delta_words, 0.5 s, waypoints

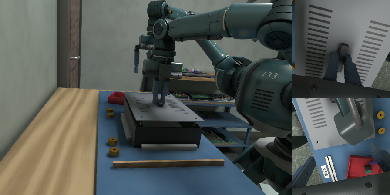R 34 96 788, 2 100 -7, -98 0 -21, 110. L 56 167 650, 1 100 0, 98 -1 20, 13. Base. Camera 272, 2 24 97, 100 -10 0

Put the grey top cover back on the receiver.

R right 0 tipaway 0 L down 4 cw 1 close 13 B500500500
